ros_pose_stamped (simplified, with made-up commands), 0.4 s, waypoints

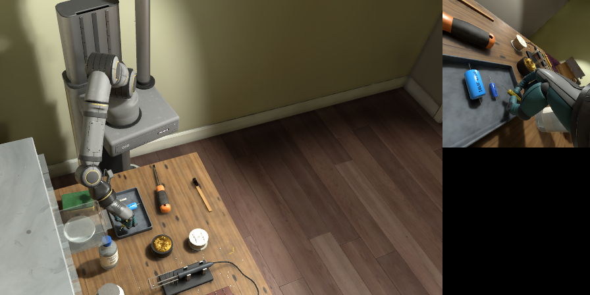R 485 -199 881, 5 0 -100, 88 46 4, 0, tips 15 28 90, 16 45 92, 5 38 54. Camera 1232 -523 2191, -50 44 -75, 56 82 11
pose: {position: {x: 0.4851, y: -0.1994, z: 0.8808}, orientation: {x: 0.517, y: 0.856, z: 0.012, w: 0.022}}
gripper: {position: 0.0005}
thumb: {thumb_x: 0.0152, thumb_y: 0.0284, thumb_z: 0.0903}
index: {index_x: 0.0161, index_y: 0.0454, index_z: 0.0917}
middle: {middle_x: 0.0054, middle_y: 0.0375, middle_z: 0.0544}

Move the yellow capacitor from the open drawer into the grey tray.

pose: {position: {x: 0.4847, y: -0.1994, z: 0.8655}, orientation: {x: 0.520, y: 0.854, z: 0.012, w: 0.023}}
index: {index_x: 0.0160, index_y: 0.0454, index_z: 0.0917}
middle: {middle_x: 0.0054, middle_y: 0.0376, middle_z: 0.0543}
